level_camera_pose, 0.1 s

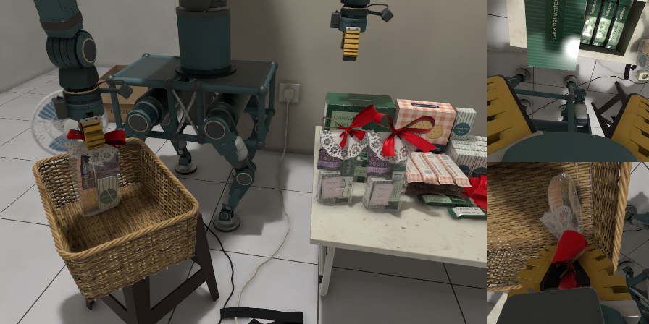R -320 367 697, 0 100 0, -55 0 84, 0. L 286 253 1001, 0 100 0, -19 0 -98, 87. Camera 555, 0 51 86, 100 -1 0
R420592424500600500445500584000 L571563500500600500481500402087

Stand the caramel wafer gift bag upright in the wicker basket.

R420596424500600500445500584000 L572563500500600500481500402087
